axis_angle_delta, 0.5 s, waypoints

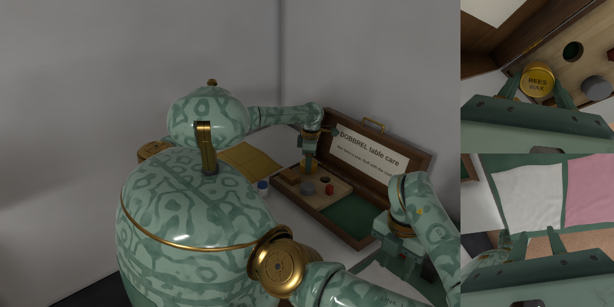R 314 -323 214, 0 -1 -100, 0 -100 1, 40. L 646 207 56, -1 1 -100, -79 -61 1, 63. Base. Camera -289 -575 923, 49 67 -56, 77 -63 -7

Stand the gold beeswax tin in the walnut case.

right position: 0.0 0.0 0.0
left position: 0.0 -0.1 -1.2; rotation: 0.52 -0.74 0.42 0.1; gripper: 5.3
base: 0.0 0.0 0.0
